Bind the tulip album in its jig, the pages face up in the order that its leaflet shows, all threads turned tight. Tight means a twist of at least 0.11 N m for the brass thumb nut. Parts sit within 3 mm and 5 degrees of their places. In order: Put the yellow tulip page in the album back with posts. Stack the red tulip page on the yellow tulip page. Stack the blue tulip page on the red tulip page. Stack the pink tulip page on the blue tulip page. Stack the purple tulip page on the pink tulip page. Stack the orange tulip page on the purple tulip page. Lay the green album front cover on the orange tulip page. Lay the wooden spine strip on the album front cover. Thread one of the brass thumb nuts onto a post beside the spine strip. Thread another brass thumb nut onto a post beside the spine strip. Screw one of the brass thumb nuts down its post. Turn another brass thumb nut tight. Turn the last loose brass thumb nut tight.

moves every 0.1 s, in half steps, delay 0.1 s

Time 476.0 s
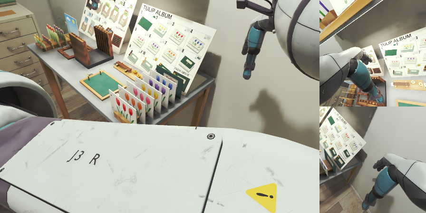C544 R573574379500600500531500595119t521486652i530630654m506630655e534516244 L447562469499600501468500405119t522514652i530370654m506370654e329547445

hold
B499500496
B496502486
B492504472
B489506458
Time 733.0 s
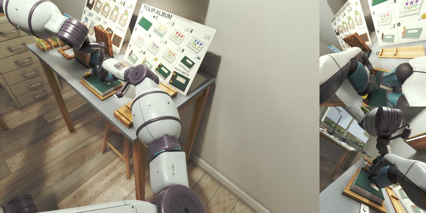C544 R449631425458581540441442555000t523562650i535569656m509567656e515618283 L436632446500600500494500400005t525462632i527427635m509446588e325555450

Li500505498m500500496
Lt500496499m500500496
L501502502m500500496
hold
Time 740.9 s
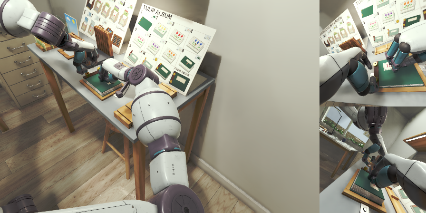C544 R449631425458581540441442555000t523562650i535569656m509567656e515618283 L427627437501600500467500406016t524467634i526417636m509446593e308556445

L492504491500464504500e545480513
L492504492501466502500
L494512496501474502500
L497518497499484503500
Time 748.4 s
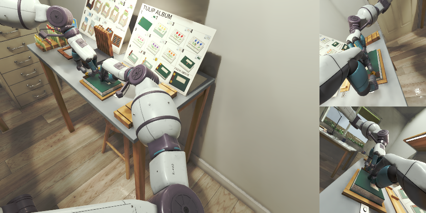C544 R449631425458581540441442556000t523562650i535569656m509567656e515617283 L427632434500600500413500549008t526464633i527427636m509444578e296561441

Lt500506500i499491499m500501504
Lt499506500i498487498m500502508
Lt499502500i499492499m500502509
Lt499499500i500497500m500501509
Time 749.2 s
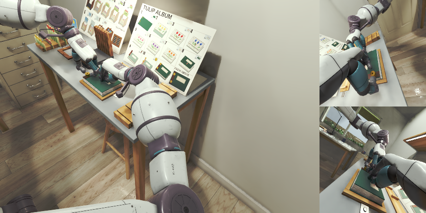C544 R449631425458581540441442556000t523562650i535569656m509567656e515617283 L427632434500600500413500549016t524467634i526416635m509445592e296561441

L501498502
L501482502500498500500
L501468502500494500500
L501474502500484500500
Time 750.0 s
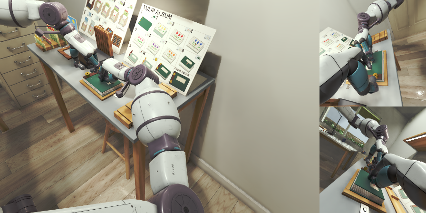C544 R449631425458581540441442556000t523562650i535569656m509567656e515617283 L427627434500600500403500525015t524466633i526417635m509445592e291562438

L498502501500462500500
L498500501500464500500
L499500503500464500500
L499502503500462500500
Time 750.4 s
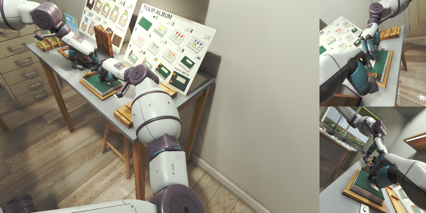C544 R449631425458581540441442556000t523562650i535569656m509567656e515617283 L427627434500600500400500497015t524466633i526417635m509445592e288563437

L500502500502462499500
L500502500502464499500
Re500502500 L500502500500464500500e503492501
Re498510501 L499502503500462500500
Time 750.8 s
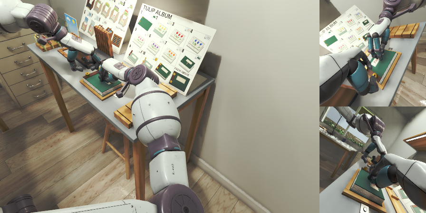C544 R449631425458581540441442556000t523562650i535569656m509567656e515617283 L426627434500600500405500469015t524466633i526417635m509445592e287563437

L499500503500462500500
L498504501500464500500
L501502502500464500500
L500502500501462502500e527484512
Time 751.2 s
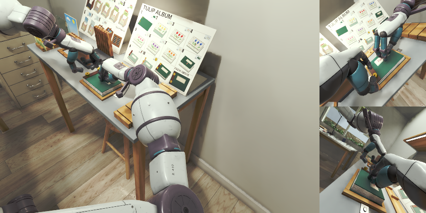C544 R449631425458581540440442555000t523562650i535569656m509567656e515618283 L426627435501600500418500443015t524466633i526417635m509445592e290562438

L500502500501462502500
L501502502501464502500
L498504501501464502500
Re500504500 L499502503501462502500e539482516
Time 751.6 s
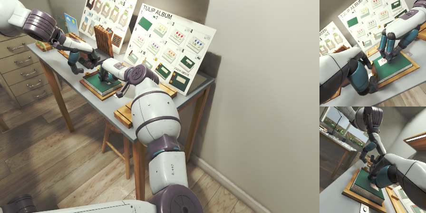C544 R449631425458581540441442556000t523562650i535569656m509567656e514618283 L425627435501600500437500423015t524466633i526417635m509445592e296559441

L501502502501462502500
L501502502501462502500
L500502500499464503500
L500502500499464503500
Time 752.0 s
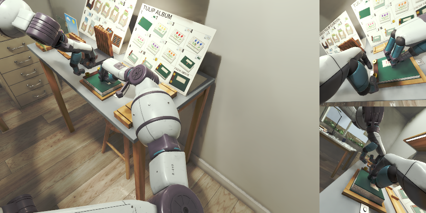C544 R449631425458581540441442555000t523562650i535569656m509567656e515618283 L425627435501600500461500408015t524466633i526417635m509445592e305556444

L499502503501462502500e554480514
L501504502501464502500
L500504500499468503500
L500512500499476503500
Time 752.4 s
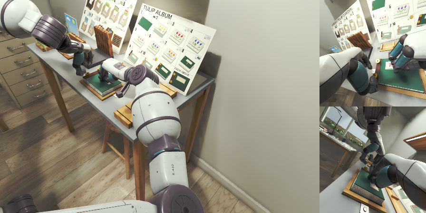C544 R449631425458581540441442555000t523562650i535569656m509567656e515618283 L425627435501600500487500401015t524466633i526417635m509445592e314553447

L501520502499486503500
L501524502501494502500
L501524502
L501516502
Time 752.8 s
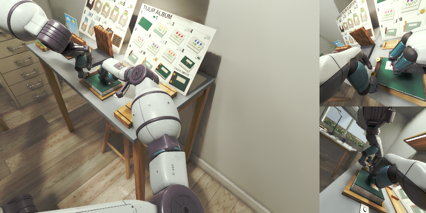C544 R449631425458581540441442555000t523562650i535569656m509567656e515618283 L425631435500600501494501400015t524466633i526417635m509445592e318554448

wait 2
Li500502500
Lt500497500i501505500
hold
Lt500496500i501505500
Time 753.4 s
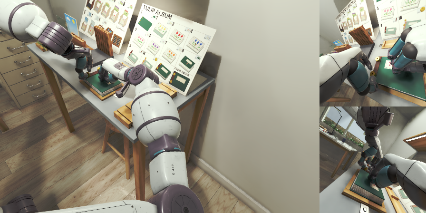C544 R449631425458581540441442555000t523562650i535569656m509567656e515618283 L425632435500600501494501400011t524465633i526421635m509445592e318555448

Lt499499500i500505500
Lt500502500i500505500
Lt500503500i500505500
Li501505500
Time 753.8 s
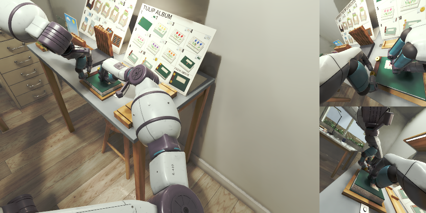C544 R449631425458581540441442555000t523562650i535569656m509567656e515618283 L425632435500600501494501400009t524465633i527426635m509445592e318555448

Li501505500
Lt500499500i500501500
Lt500496499i500502498m500500499
Lt500492497i501506496m500500496
Lt501490496i502509495
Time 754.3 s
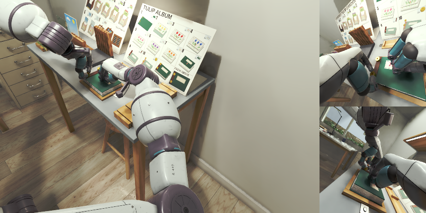C544 R449631425458581540441442555000t523562650i535569656m509567656e515618283 L425632435500600501494501400006t524464633i527429635m509445591e318555448

Lt501492497m500500496
Lt501490497i502511495m500500496
Lm500500496
Lm500500496
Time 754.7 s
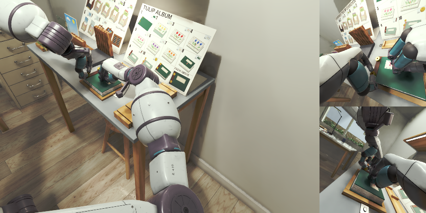C544 R449631425458581540441442555000t523562650i535569656m509567656e515618283 L425632435500600501494501400005t524463633i527429636m509445586e318555448

Lt501489496i502512494m500500496
Lm500500496
L500502500498502501500m500500496
L501502502498516501500m500499497
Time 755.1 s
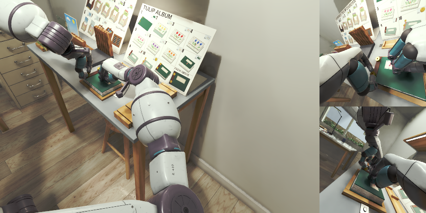C544 R449631425458581540441442555000t523562650i535569656m509567656e515618283 L425631435500600500493500400005t524463633i527429636m509445581e318555448

L501504502500530500500e461502491
L503504501500538500500
L503502501500540500500
L503502501499540498500
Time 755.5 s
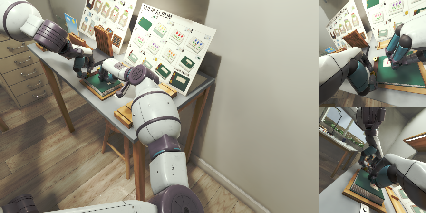C544 R449631425458581540441442555000t523562650i535569656m509567656e515618283 L425631435499600500468500405005t525462633i527429636m509444579e309556446

L503502501499540498500
L503502501499540498500
L503502501499540498500e455512482
L503502501499540498500
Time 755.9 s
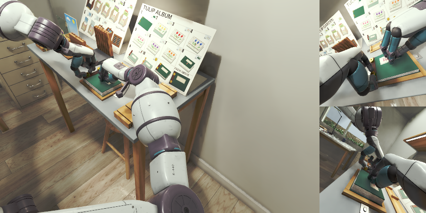C544 R449631425458581540440442555000t523562650i535569656m509567656e515618283 L426632435499600500442500419005t525462633i527429636m509444579e299559442

L503502501501538497500
R498516501 L502502499499538498500
L502502499500540500500
L502502499499540498500i503513492
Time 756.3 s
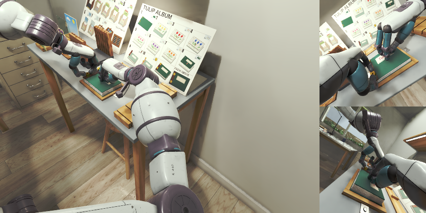C544 R449631425458581540441442555000t523562650i535569656m509567656e515618283 L426632435499600501421500439005t525462633i527429636m509444579e292562439

R498514501 L502502499499540498500
L502502499499538498500
L502502499500538500500
L502502499500540500500
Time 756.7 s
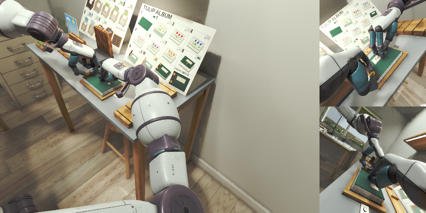C544 R449631425458581540441442555000t523562650i535569656m509567656e515618283 L426632435500600501407500464005t526462633i528429636m509444579e288563437

L501502497497540499500
L502502499497538499500
L502502499500536500500
L501502497500524500500
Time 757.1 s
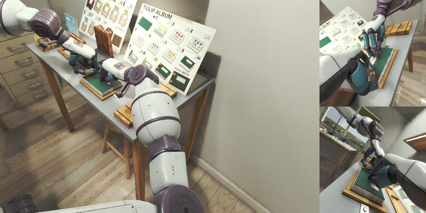C544 R449631425458581540441442555000t523562650i535569656m509567656e515618283 L427632435500600501400500492005t526462633i528429636m509444579e288564437

hold
L500502500
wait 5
Lt499491496i501511494
Lt499496499i500505498
Lt500501500i501500500
Li501499500
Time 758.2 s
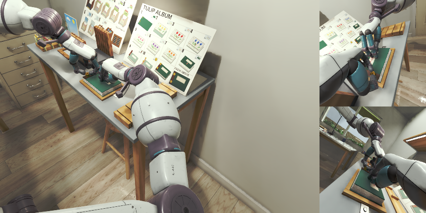C544 R449631425458581540441442555000t523562650i535569656m509567656e515618283 L427632435500600500400500496006t525462634i527429636m509444579e288564437

hold
Lt501502500i500499500
Lt500503500i499497500
Lt500506500i499492500m500501503
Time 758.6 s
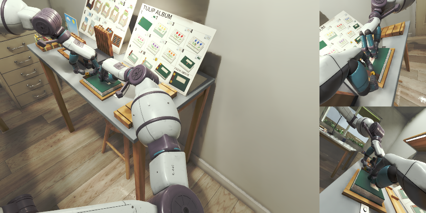C544 R449631425458581540441442555000t523562650i535569656m509567656e515618283 L427632434500600500400500496009t526465633i528427636m509444579e288564437

Lt499506500i498487499m500501507
Lt498503500i498491499m500500507
Lt499500500i499496499m500500508
Lt499498500m500500507
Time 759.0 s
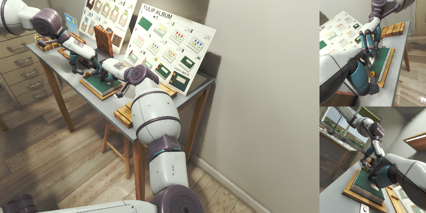C544 R449631425458581540441442555000t523562650i535569656m509567656e515618283 L427632434500600500400500496019t525469633i526416635m509445587e288564437

Lt500497500i500501500
Lm500500503
Lt500499500
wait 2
L500482500500498500500
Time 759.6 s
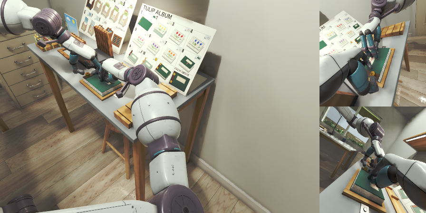C544 R449631425458581540441442555000t523562650i535569656m509567656e515618283 L427632435500600500400500496016t524467633i526417635m509445592e288564437

L500466500500494500500
L501474502500484500500
L499492503500472500500
L499502503500466500500
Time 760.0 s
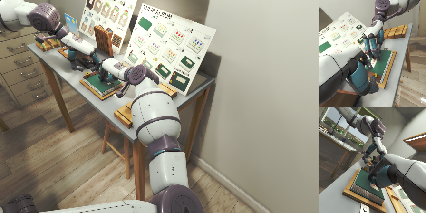C544 R449631425458581540441442555000t523562650i535569656m509567656e515618283 L427627435500600500401500487016t524467633i526417635m509445592e287563436

L498502501500464500500
L500502500500462500500
L500502500500462500500
L500502500501464502500
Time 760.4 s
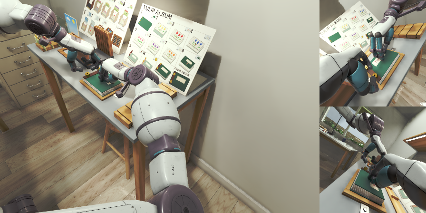C544 R449631425458581540441442555000t523562650i535569656m509567656e515618283 L426627435501600500409501460016t524467633i526417635m509445592e288563437

L499502503501464502500
L501502502500462500500
Re498504501 L500502500500462500500e528484514
L498502501501462502500
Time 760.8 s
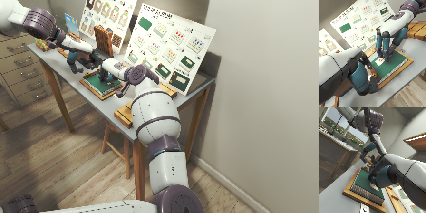C544 R449631425458581540441442555000t523562650i535569656m509567656e515618283 L426627435501600500424500435016t524467633i526417635m509445592e292562439

L499500503501462502500
L500502500501462502500
L500504500501462502500
L500502500501464502500
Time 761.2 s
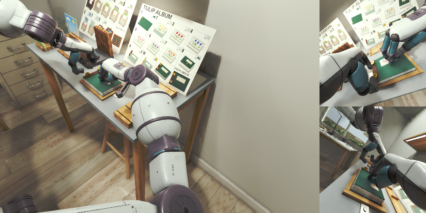C544 R449631425458581540441442555000t523562650i535569656m509567656e515618283 L425627435501600500445501416016t524467633i526417635m509445592e300559443

L501502502499464503500
L499502503499462503500
L500504500501462502500e555484516
L500504500501464502500
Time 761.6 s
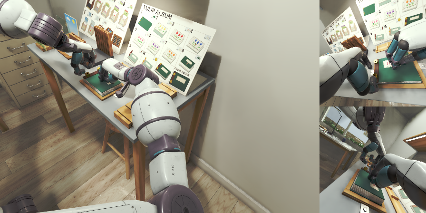C544 R449631425458581540441442555000t523562650i535569656m509567656e515618283 L425627435501600500471500404016t524467633i526417635m509445592e309557446

L500504500499468503500
L498510501500476504500
L501518502499486503500
Re500504500 L501524502499494503500e517498504
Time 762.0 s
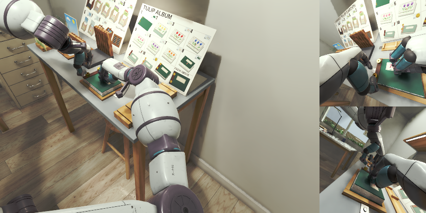C544 R449631425458581540441442555000t523562650i535569656m509567656e515618283 L425628435500600500492500400016t524467633i526417635m509445592e316556448

L500524500501498502500
L500516500
hold
L501502502
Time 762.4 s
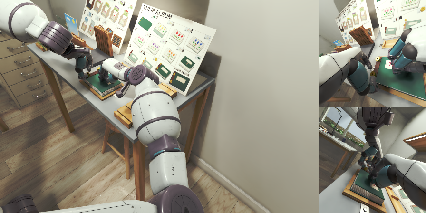C544 R449631425458581540441442555000t523562650i535569656m509567656e515618283 L425632435500600500494500400016t524467633i526417635m509445592e318557448

Lt500499500i500502500
Lt500496500i500505500
hold
Lt500496500i501505500
Lt500502500i501505500
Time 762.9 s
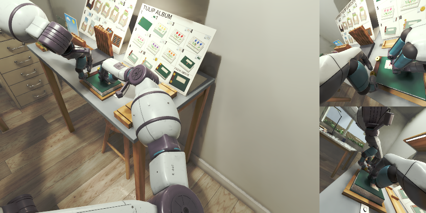C544 R449631425458581540441442555000t523562650i535569656m509567656e515618283 L425632435500600500494500400010t524464634i526422635m509445592e318556448

Li501505500
Li500505500
Li500505500
Li500505500
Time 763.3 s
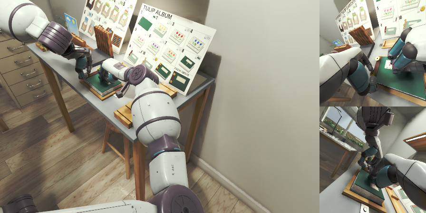C544 R449631425458581540441442555000t523562650i535569656m509567656e515618283 L425632435500600501494500400009t524466634i527428636m509445592e318556448

Lt500498499i500501499
Lt500494498i501503498m500500498
Lt500491497i501507496m500501496
Lt501489496i502510495
Lt501492497i502508496m500500496
Lt501491497i502510496m500500496
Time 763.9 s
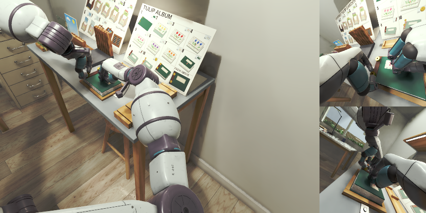C544 R449631425458581540441442555000t523562650i535569656m509567656e515618283 L425632435500600500494500400005t524463633i527429635m509446589e318556448

Lm500500496
Lm500500496
L501504502500502500500m500500496
L501504502500516500500
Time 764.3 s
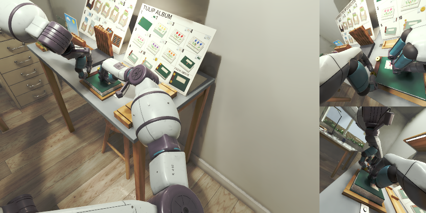C544 R449631425458581540441442555000t523562650i535569656m509567656e515618283 L425631435500600501494501400005t525463633i527429636m509446584e317556448

L503504503500532500500m500499498
L503504503500538500500
L503504503499540498500
L502504504499540498500t500490496i502511494m500500499
